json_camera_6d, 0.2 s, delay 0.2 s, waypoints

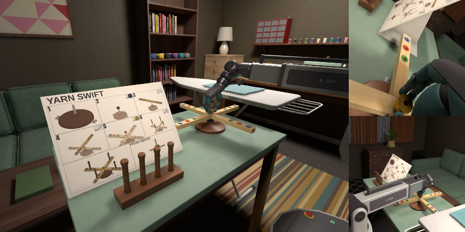R 191 -32 927, -1 93 36, -93 12 -35, 26, tips 15 27 122, 24 68 123, 6 68 123, -8 32 78, -18 32 70. Base. Camera 400, 0 -93 -36
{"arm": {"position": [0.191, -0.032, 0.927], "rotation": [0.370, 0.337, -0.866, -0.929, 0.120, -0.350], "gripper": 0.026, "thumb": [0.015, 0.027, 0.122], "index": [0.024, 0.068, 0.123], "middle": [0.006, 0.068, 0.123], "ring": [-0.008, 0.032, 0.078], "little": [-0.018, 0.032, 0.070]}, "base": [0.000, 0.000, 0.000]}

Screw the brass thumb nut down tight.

{"arm": {"position": [0.191, -0.032, 0.927], "rotation": [0.364, 0.338, -0.868, -0.931, 0.122, -0.343], "gripper": 0.009, "thumb": [0.016, 0.037, 0.119], "index": [0.023, 0.059, 0.121], "middle": [0.006, 0.060, 0.120], "ring": [-0.008, 0.031, 0.074], "little": [-0.018, 0.032, 0.068]}, "base": [0.000, 0.000, 0.000]}
